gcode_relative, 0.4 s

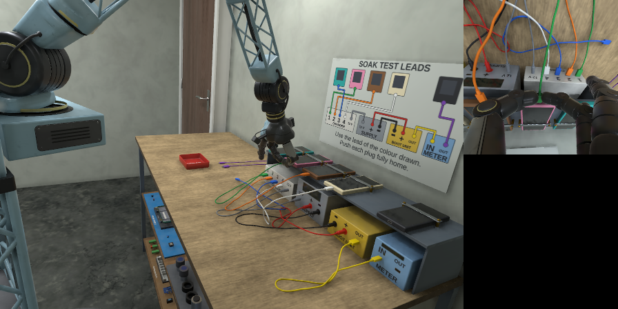R 712 -312 147, 37 -4 -93, 31 95 8, 4, tips 0 -16 159, 30 94 177, 0 11 161, -30 95 176. Base. Camera -139 -821 489, 71 63 -32, 68 -73 7

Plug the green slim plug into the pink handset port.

G91 G1 X-5.2 Y0.9 Z-1.7 A1.4 B0.0 C1.0 S7.8
M100 (thumb) 0.0 -9.6 3.9
M100 (middle) 0.0 12.0 5.2
M100 (base) 0.2 0.0 0.0
